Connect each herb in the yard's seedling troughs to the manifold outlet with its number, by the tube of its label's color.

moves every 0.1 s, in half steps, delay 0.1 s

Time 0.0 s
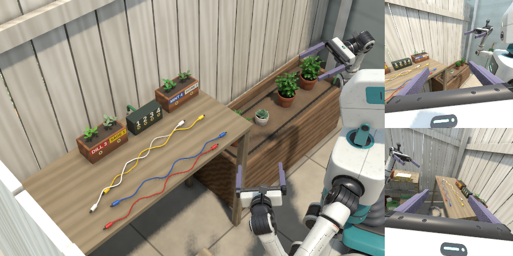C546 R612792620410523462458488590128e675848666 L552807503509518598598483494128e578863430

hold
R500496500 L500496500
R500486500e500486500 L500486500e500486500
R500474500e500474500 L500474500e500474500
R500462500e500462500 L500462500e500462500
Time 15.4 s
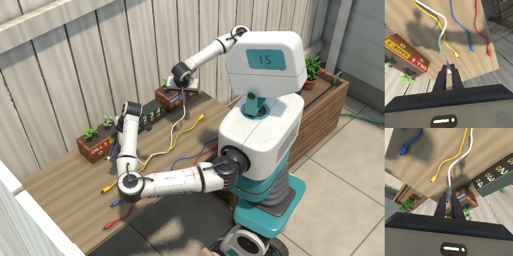C546 R483843633501591541400497509014e542773648 L414841543460591496525507403014e444794471

R531490541500470500500 L546504581504536499500
R534498543500470500500 L546504581504536497500
R533504541498470500500 L546506581504538497500
R531508541498470500500 L546506581504538497500
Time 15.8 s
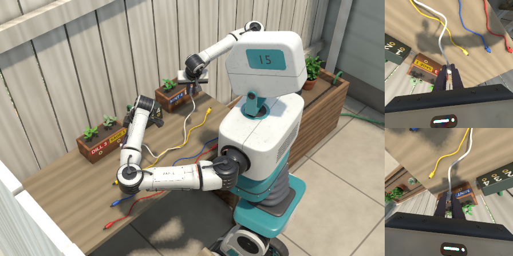C546 R490842642491591540401496486014e557773656 L424842561461592509498509400014e443795480

R531512541498470500500 L546506581504536497500
R529516542498470500500 L548506581502536498500
R527520540496470499500 L548504581501538496500
R525526538496470499500 L546504579501536496500
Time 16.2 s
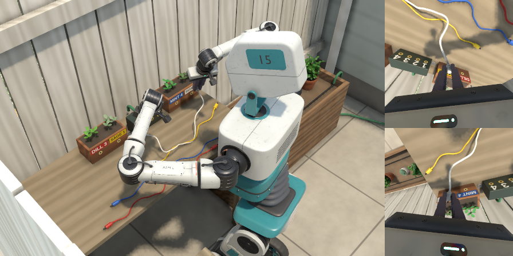C546 R497844651482592535407495464014e574778663 L434843579467592520470510405014e442796491

R516532536498470498500 L544508580501536496500
R510538533498470498500 L545512582499536496500
R500546526495470497500 L540520580497536496500
R493548519495472497500 L533534575497536496500
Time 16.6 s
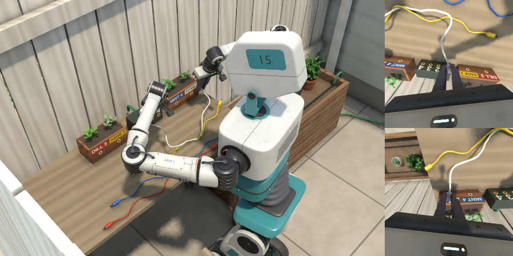C546 R500852659476593527418495444014e586784665 L444845596477593528446511417014e444796504

R490548512498476498500e504512501 L517556562499532496500
R490548510498480498500 L500576547500526498500
R489544508498488498500 L489576528
R493540507 L485568517
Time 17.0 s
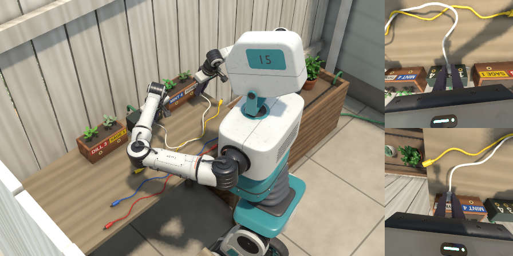C546 R498861661474594521427495431014e588788666 L447856608485594530430511429014e447802514

R495528505 L490552510502500500500
R496520503 L495536505
R498514500 L496522501500500500500
R500508500 L498514500
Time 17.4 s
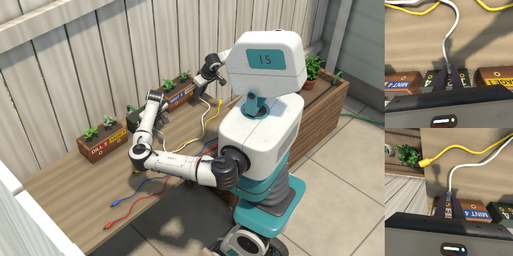C546 R497869662474594520429495430014e586790666 L445868611485594531429512430014e448807515

hold
hold
hold
R497500507500498500500 L495498505
R492500512 L491496508
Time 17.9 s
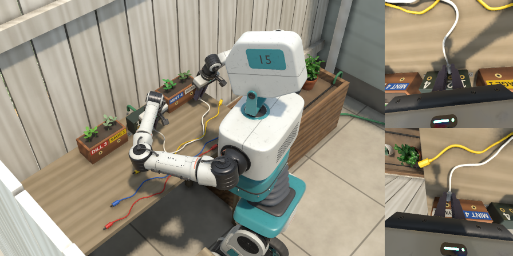C546 R497869663474594520429495430014e586790666 L445870611485594531429512430014e448808515

R490500512 L492496510
R491500508 L492498510
R491500508 L492500510
R490498510502500502500 L490500510502500502500
